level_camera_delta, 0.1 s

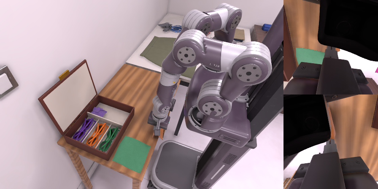R 153 746 595, -2 100 -7, -93 0 37, 2. L 116 745 496, 3 100 6, 93 0 -36, 2. Base. Camera 813, 4 70 71, 100 -5 0

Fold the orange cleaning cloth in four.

R496504502498500495498 L495504501498500495498 B500500500
